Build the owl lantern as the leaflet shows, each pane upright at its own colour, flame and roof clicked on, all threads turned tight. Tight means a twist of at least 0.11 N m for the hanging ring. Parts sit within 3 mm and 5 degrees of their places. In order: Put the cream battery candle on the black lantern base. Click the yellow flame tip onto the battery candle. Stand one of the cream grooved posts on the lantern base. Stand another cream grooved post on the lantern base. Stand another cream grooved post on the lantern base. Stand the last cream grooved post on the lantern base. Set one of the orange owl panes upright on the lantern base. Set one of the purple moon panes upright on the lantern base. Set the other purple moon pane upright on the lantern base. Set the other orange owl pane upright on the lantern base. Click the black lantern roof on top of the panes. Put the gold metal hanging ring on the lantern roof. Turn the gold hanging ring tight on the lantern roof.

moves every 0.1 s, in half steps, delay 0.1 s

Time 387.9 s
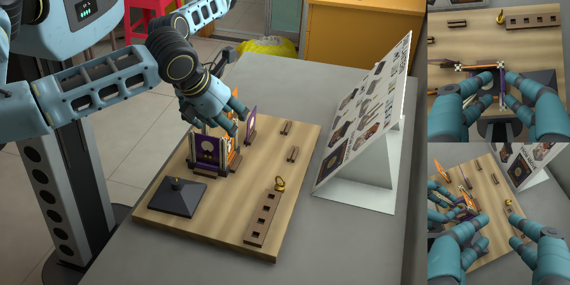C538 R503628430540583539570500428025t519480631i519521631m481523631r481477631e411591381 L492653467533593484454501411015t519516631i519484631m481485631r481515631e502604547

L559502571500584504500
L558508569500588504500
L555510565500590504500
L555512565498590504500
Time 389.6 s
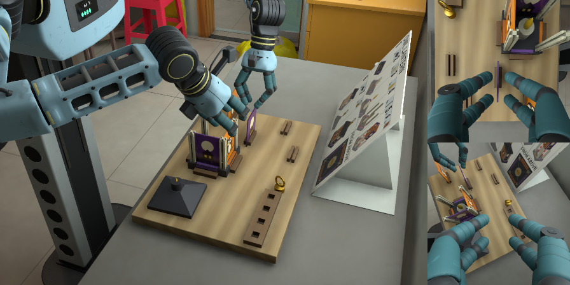C538 R503628430539583538570500428025t519480631i519521631m481523631r481477631e410591381 L520662498485594469406496535015t519516631i519484631m481485631r481515631e501594585

L496518498502500501500
L496538495
L496552495
L496552495
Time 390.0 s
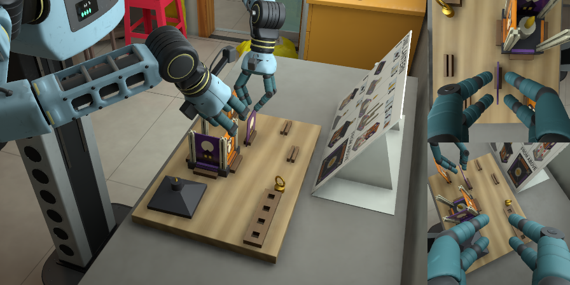C538 R503628430539584538570500428025t519480631i519521631m481523631r481477631e410591381 L520664497484594470406496535015t519516631i519484631m481485631r481515631e501596583

L496540495
L496524498
hold
hold
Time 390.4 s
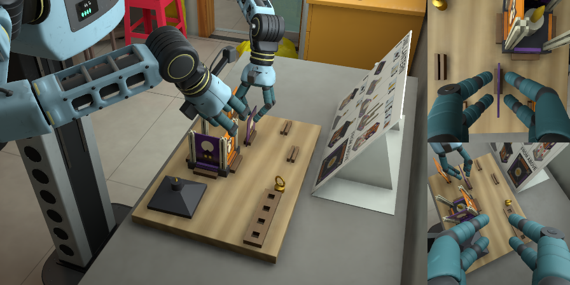C538 R503628430539584538570500428025t519480631i519521631m481523631r481477631e410591381 L519672496484594470406495535015t519516631i519484631m481485631r481515631e501599581

hold
L499498502
hold
Lt500496500i500505500m500505500r500496500
hold
Lt500495500i500505500
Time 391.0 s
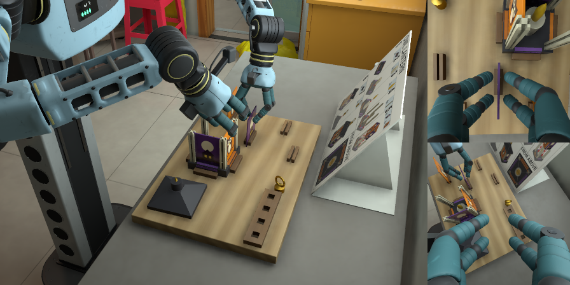C538 R503628430539583538570500428025t519480631i519521631m481523631r481477631e410591381 L519672496484594470406496535012t519514631i519486631m481486631r481514631e501599581

Lt500495500i500505500m500505500r500496500
Lt500495500i500505500m500505500r500496500
Lt500495500i500505500m500505500r500496500
Lt500499500i500505500m500502500r500496500
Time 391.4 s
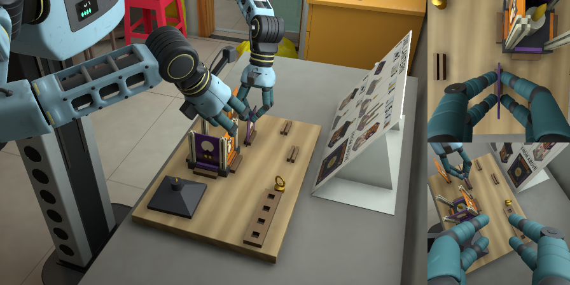C538 R503628430539583538570500428025t519480631i519521631m481523631r481477631e410591381 L519672496484594470406496535001t519509631i519491631m481491631r481509631e501599581

Lt500501500i500500499m500499500r500496501
Lt500495498i500507497m500507497r500495498
Lt500488495i500516492m500517492r500486493
Lt500483491i500524486m500525485r500478486
Lt500483491i500525485m500525485r500477486
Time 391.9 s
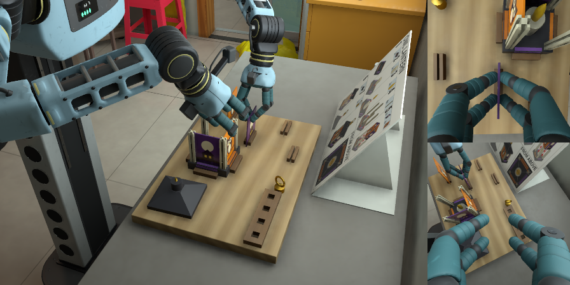C538 R503628430539583538570500428025t519480631i519521631m481523631r481477631e410591381 L519672496484594470406496535000t519507631i519493631m481493631r481507631e501599581

L497494501
L497484501
L499464502
L499438502
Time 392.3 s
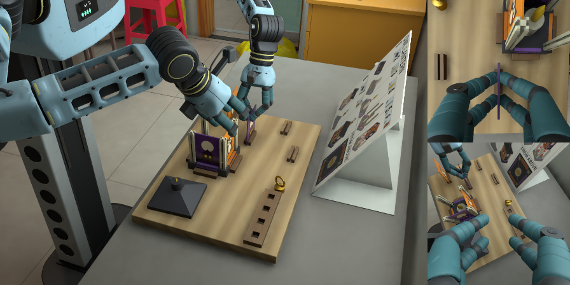C538 R503628430539583538570500428025t519480631i519521631m481523631r481477631e410591381 L519671496484594470406496535000t519506631i519493631m481493631r481507631e501599581

L496418500500488500500
L492406498500464500500
L484408496500440500500
L478416490499422497500
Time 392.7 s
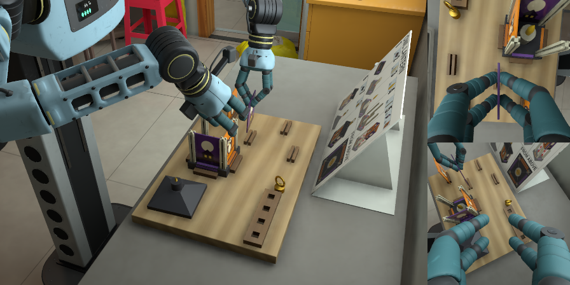C538 R503628430539583538570500428025t519480631i519521631m481523631r481477631e410591381 L519658496488594469403496525000t519506630i519493631m481493631r481507631e501594584

L470428488499414497500
L464440482499412497500
L457448479501410498500
L453454474501410498500
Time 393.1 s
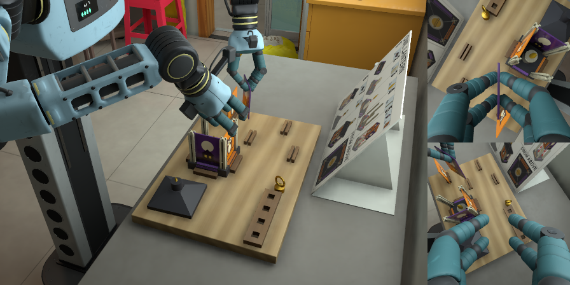C538 R503628430539583538570500428025t519480631i519521631m481523631r481477631e410591381 L515647494505594467402498478000t519506630i519493631m481493631r481507631e500590588

L447460471501408498500e525494447
L445466467501408498500e529496427
L440476464501408498500
L436486462501410498500
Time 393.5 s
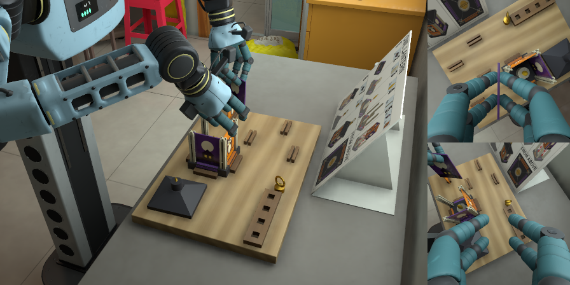C538 R503628430539584538570500428025t519480631i519521631m481523631r481477631e411591381 L507641489521594475426499433000t519506630i519493631m481493631r481507631e504589581

L440500467501422498500
L454516475501440498500
L471520486501460498500
hold
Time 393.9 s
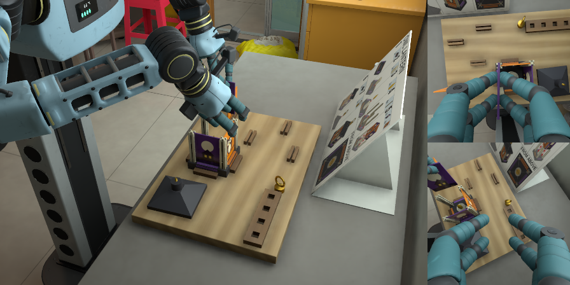C538 R503628430539583538570500428025t519480631i519521631m481523631r481477631e411591381 L498641484530594487459500409000t519506630i519493631m481493631r481507631e507592565

hold
L498502504
hold
L499500502
hold
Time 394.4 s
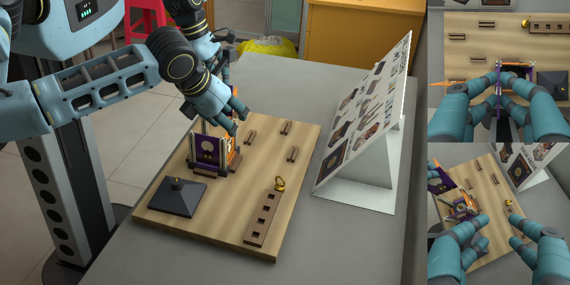C538 R503628430539583538570500428025t519480631i519521631m481523631r481477631e411591381 L497643484531594489465501406000t519506630i519493631m481493631r481507631e507593561

L499502502
L499506502
L499510502
L499512502
L499512502
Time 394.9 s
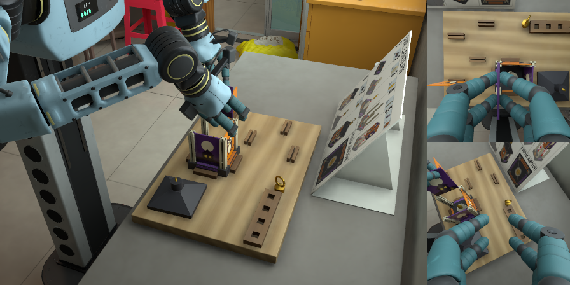C538 R503628430539583538570500428025t519480631i519521631m481523631r481477631e411591381 L497643484531594489465501406000t519506630i519493631m481493631r481507631e507593561

L499514502t500485492r500477485
L498514504
L498512504
hold
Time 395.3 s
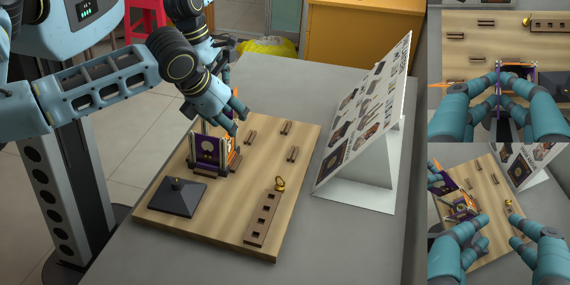C538 R503628430539583538570500428025t519480631i519521631m481523631r481477631e411591381 L498646484531594489465501406000t519506630i519493631m481493631r481506630e507594562

hold
hold
L499500502
L499508502
L499522502
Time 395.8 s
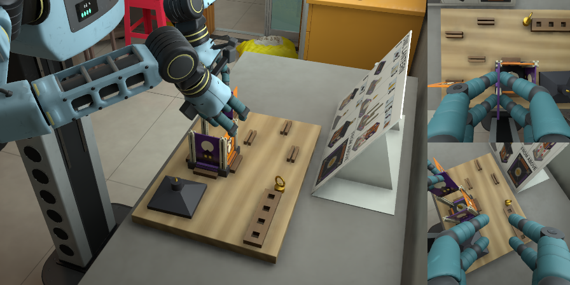C538 R503628430539583538570500428025t519480631i519521631m481523631r481477631e411591381 L498647484531594489465501406000t519506630i519493631m481493631r481506630e506595562

L499546502
L498568504
L499582502501500498500
L496586503
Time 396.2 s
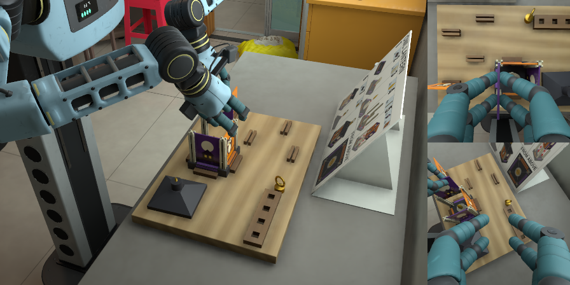C538 R503628430539583538570500428025t519480631i519521631m481523631r481477631e411591381 L498653484531594489465501406000t519506630i519493631m481493631r481506630e506597562

L496570503
L496550503
L498528504
hold
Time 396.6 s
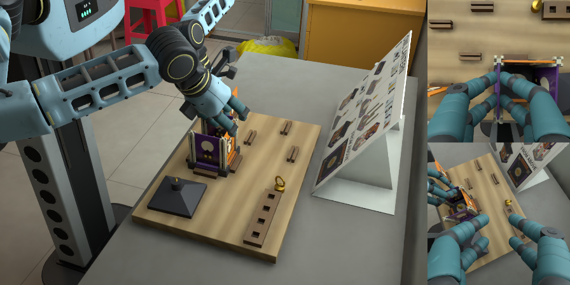C538 R503628430539583538570500428025t519480631i519521631m481523631r481477631e411591381 L498665484532594490465502406000t519506630i519493631m481493631r481506630e504602561

hold
hold
hold
Lt500492497i500513494m500513494r500488494
Lt500499500i500499500m500501500r500499500
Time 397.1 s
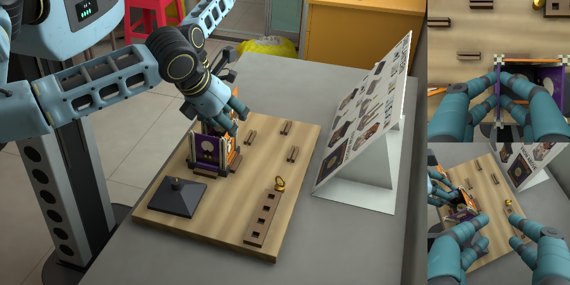C538 R503628430539583538570500428025t519480631i519521631m481523631r481477631e411591381 L498667484532594489465502406000t519506630i519493631m481493631r481506630e504603561

Lt500502500i500498500m500498500r500502500
Lt500504500i500496500m500496500r500504500
L499500502t500508499i500493499m500493499r500507499
Lt500508500m500493500r500507500
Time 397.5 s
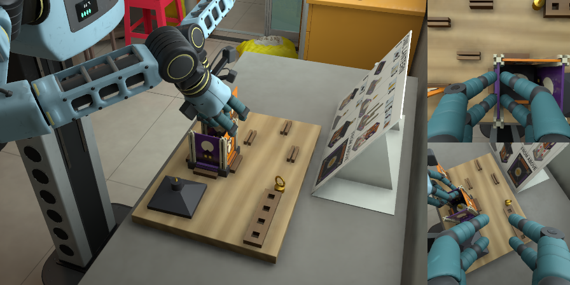C538 R503628430539583538570500428025t519480631i519521631m481523631r481477631e411591381 L498667484532594489465501406003t519510631i519490631m481490631r481510631e504603561

Lt500505500i500495500m500495500r500505500
Li500498500
hold
hold
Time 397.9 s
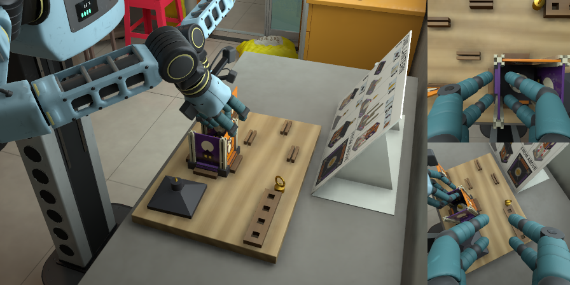C538 R503628430539583538570500428025t519480631i519521631m481523631r481477631e411591381 L498667484532594489465501406015t519516631i519485631m481485631r481516631e504603561

L499480502
L499456502
L499428502500502500500
L499414506500506500500
L504424525500524500500
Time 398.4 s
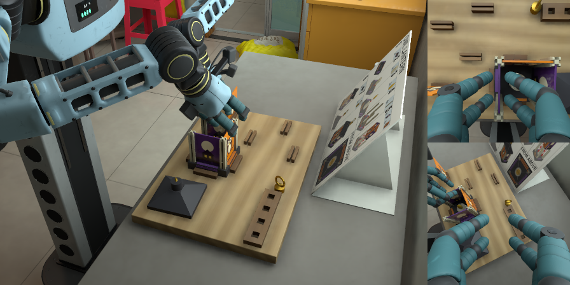C538 R503628430539583538570500428025t519480631i519521631m481523631r481477631e411591381 L498661484532594489465501406015t519516631i519484631m481484631r481516631e505601562

L511448547498544499500
L517476569498564499500
L520492580496578500500
L521502582496586500500
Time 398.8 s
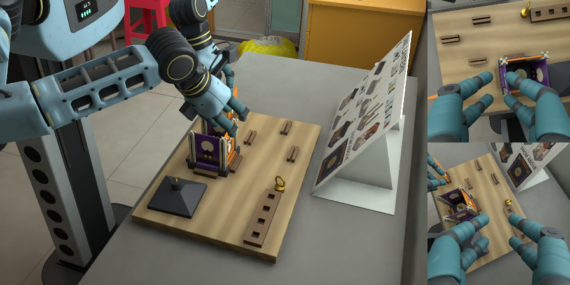C538 R503628430540583539570500428025t519480631i519521631m481523631r481477631e410591381 L499652489529594483447501415015t519516631i519484631m481485631r481516631e505595572

L519508581496588500500
L519512577496590500500
L520514575496590500500
L521518573495590502500
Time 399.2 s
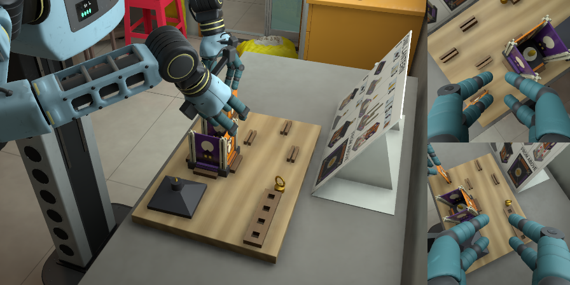C538 R503628430540583538570500428025t519480631i519521631m481523631r481477631e410591381 L502653502517594469413499450015t519516631i519484631m481484631r481516631e497589594

L522520576495590502500
L522526576495590502500
L520530575495586502500
L516534562496574503500
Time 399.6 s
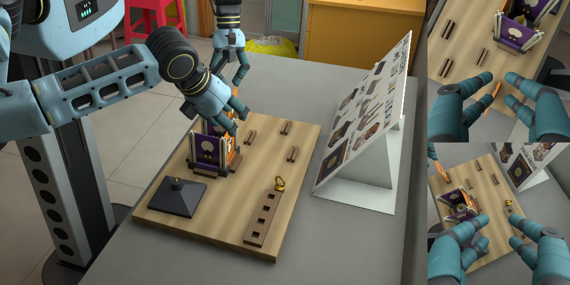C538 R503628430540583538570500428025t519480631i519521631m481523631r481477631e411591381 L506656514498593463400498498015t519516631i519484631m481484631r481516631e488586606

L512532545498556504500
L504524525499536502500
L500512512
hold
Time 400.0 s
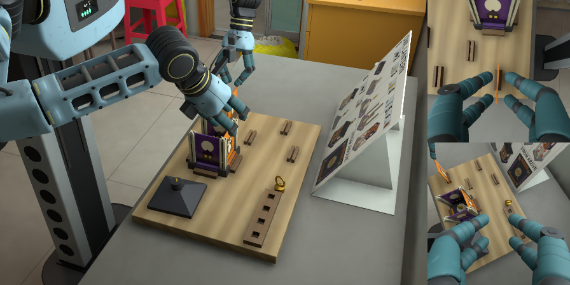C538 R503628430539584538570500428025t519480631i519521631m481523631r481477631e411591381 L508661522484592464406496533015t519516631i519484631m481484631r481516631e486586608

hold
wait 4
L498500499
hold
hold
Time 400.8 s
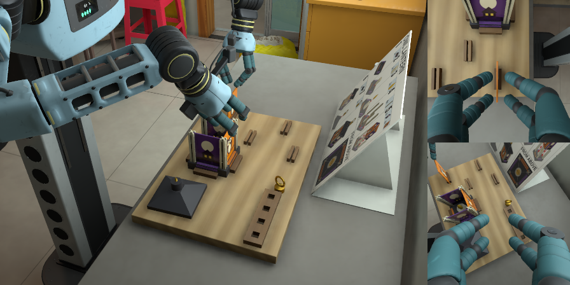C538 R503628430539584538570500428025t519480631i519521631m481523631r481477631e411591381 L508662523483592464407496536015t519516631i519484631m481484631r481516631e486586608

hold
L499508497
L498518495501500503500e514500487
L497538494
L496550491
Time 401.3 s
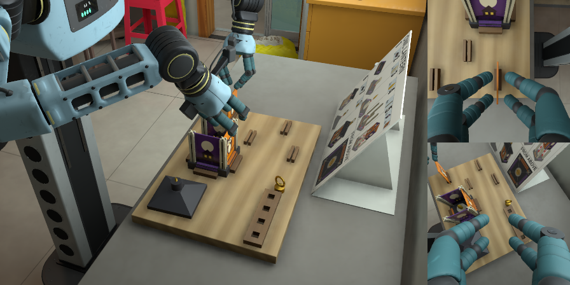C538 R503628430539584538570500428025t519480631i519521631m481523631r481477631e411591381 L508664522482592464407496536015t519516631i519484631m481484631r481516631e487587607

L495550493
L494540494
L496524498
hold
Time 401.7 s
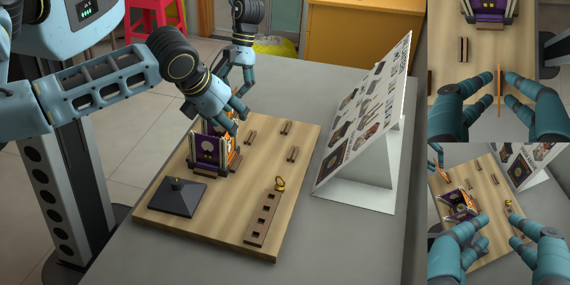C538 R503628430539584538570500428025t519480631i519521631m481523631r481477631e411591381 L507671521481592465407495536015t519516631i519484631m481484631r481516631e489589604

hold
L498500499
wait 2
Lt500496500i500504500m500505500r500496500
hold
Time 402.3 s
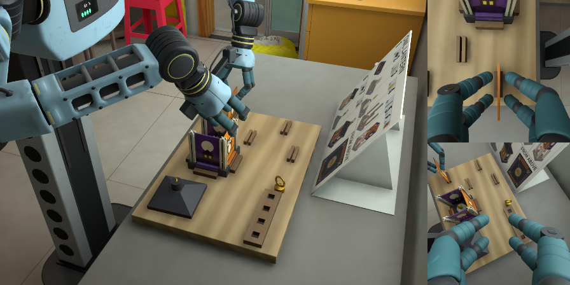C538 R503628430539584538570500428025t519480631i519521631m481523631r481477631e411591381 L507672521482592465407495536015t519516631i519484631m481484631r481516631e490589604

Lt500496500i500504500m500505500
Lt500496500i500504500m500505500r500496500
Lt500496500i500504500m500505500r500496500
Lt500496500i500504500m500505500
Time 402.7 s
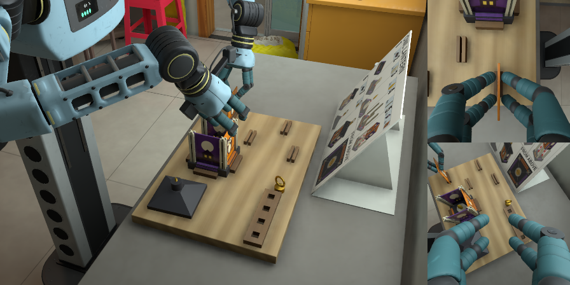C538 R503628430539584538570500428025t519480631i519521631m481523631r481477631e411591381 L507672521482592465407495536005t519510631i519489631m481490631r481511631e490589604

Lt500496500i500504500m500505500r500496500
Lt500501500i500504500m500500499r500496500
Lt500499500i500501500m500502499r500499500
Lt500493497i500509496m500512495r500491496
Lt500486493i500518490m500521489r500482490
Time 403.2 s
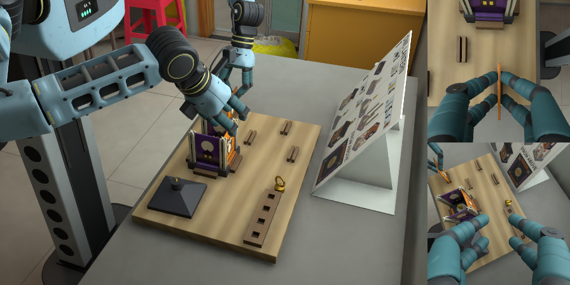C538 R503628430539584538570500428025t519480631i519521631m481523631r481477631e411591381 L507672521482592465407495536001t519509631i519492631m481492631r481509631e490589604

Lt500483491i500524486m500526485r500476486
L497494501
L497486501t500485492
L497466501r500478487
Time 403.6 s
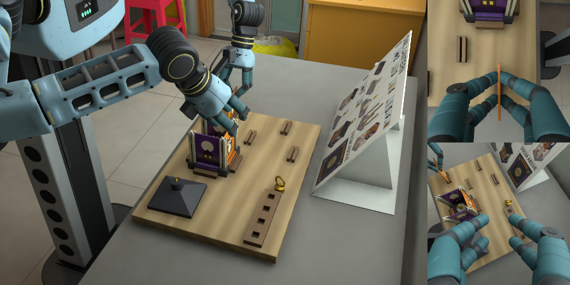C538 R503628430539584538570500428025t519480631i519521631m481523631r481477631e411591381 L507672521482592465407495536000t519507630i519494630m481494631r481507630e489589604

L498444499
L491418488
L483398468
L469392444499500497500
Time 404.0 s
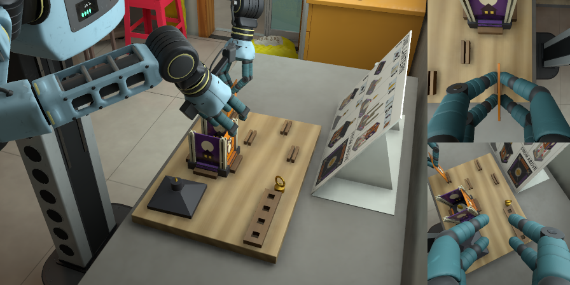C538 R503628430539584538570500428025t519480631i519521631m481523631r481477631e411591381 L507665520482592465407495536000t519507630i519494630m481494631r481507630e488587606

L458396422
L449408406499500497500
L443420396499500497500e557484431
L439434386e564484414
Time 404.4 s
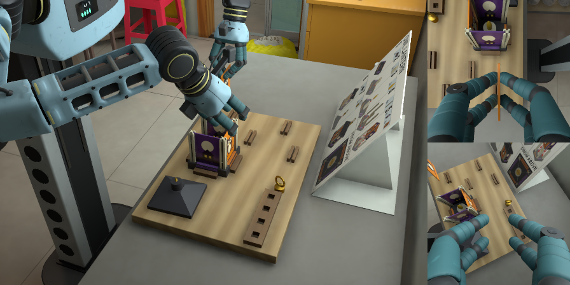C538 R503628430539584538570500428025t519480631i519521631m481523631r481477631e411591381 L502648509483592465407497536000t519507630i519494630m481494631r481507630e492584602

L437446383497500496500e563484398
L437464383
L438486388
L450508408496500498500
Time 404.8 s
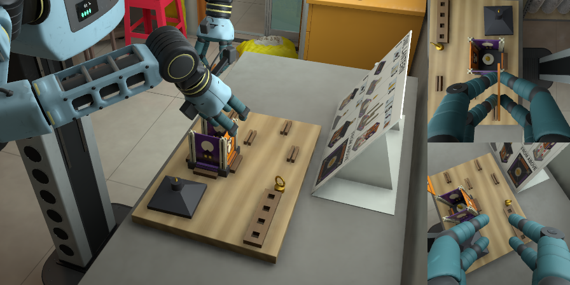C538 R503628430539584538570500428025t519480631i519521631m481523631r481477631e411591381 L492639491485592465407499535000t519507630i519494630m481494631r481507630e502582587

L465526439
L481530469
hold
hold
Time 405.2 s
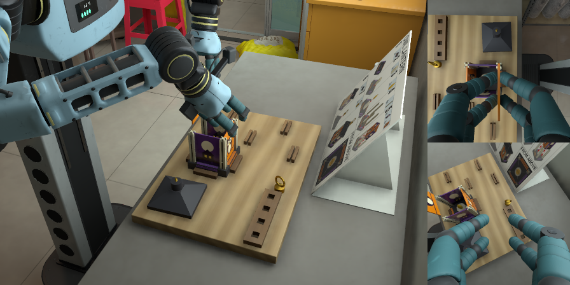C538 R503628430539583538570500428025t519480631i519521631m481523631r481477631e411591381 L485641478486592464407500536000t519507630i519494630m481494631r481507630e507583574

hold
hold
hold
L497502501499502497500
L497504501
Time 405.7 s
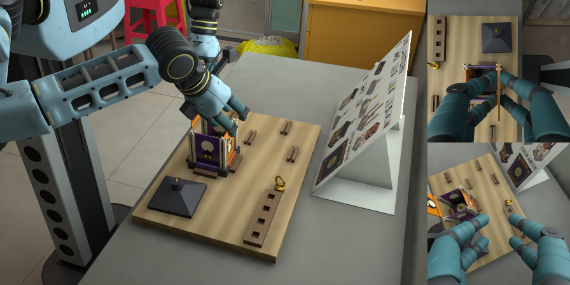C538 R503628430539583538570500428025t519480631i519521631m481523631r481478631e411591381 L485643478486592463407500535000t519507630i519494630m481494631r481507630e507584573

L497508501500502496500
L499510502
L499512502
L499514502
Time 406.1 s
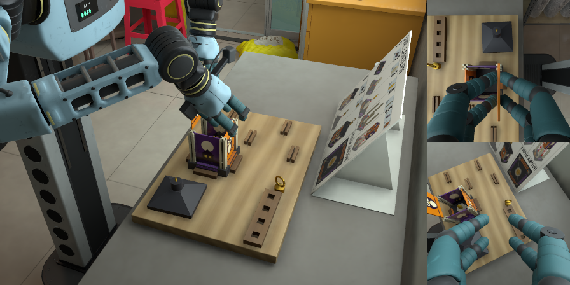C538 R503628430539583538570500428025t519480631i519521631m481523631r481477631e411591381 L485644478487592463407502536000t519507630i519494630m481494631r481507630e507585573

L499514502
L499514502
hold
hold
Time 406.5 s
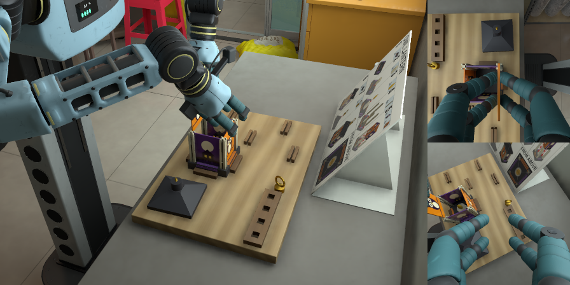C538 R503628430539583538570500428025t519480631i519521631m481523631r481477631e411591381 L485646478487592463407502536000t519507630i519494630m481494631r481507630e507586572

hold
Lt500486493i500523486r500477486
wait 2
L499506502
L499516502
L497536501
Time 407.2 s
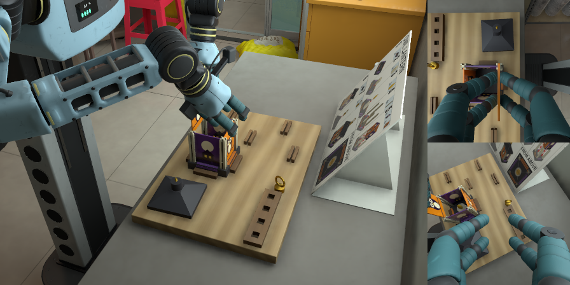C538 R503628430539583538570500428025t519480631i519521631m481523631r481477631e411591381 L485647478488592463407502536000t519507630i519494630m481494631r481507630e507586572

L497558501
L499578502
L498586504
L498578504
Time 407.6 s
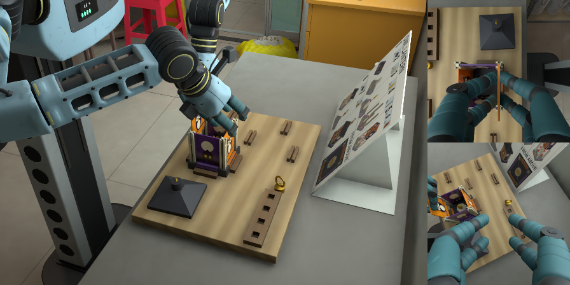C538 R503628430539583538570500428025t519480631i519521631m481523631r481477631e411591381 L485655478487592464407502536000t519507630i519494630m481494631r481507630e506590572

L498560504
L498538504
hold
hold
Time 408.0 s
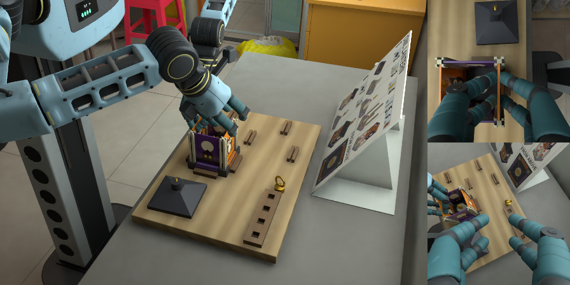C538 R503628430539583538570500428025t519480631i519521631m481523631r481477631e411591381 L485666478487592464407502536000t519507630i519494630m481494631r481507630e505595571

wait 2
Lt500490496i500517491m500518491r500483491
Lt500497499i500505498m500505498r500495498
Lt500501500i500499500m500499500r500501500
Lt500503500i500497500m500497500r500503500
L497500501500502500500t500505500i500495500m500494500r500505500
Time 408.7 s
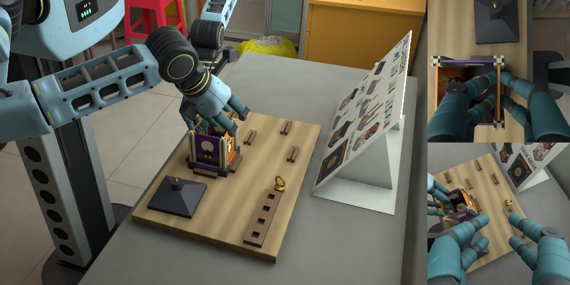C538 R503628430539583538570500428025t519480631i519521631m481523631r481477631e411591381 L485667478488592463407502536000t519508631i519492631m481493631r481508631e505596571

Lt500508500i500493500m500491499r500507500
Lt500506500m500493499r500505500
Lt500503500m500496500
hold
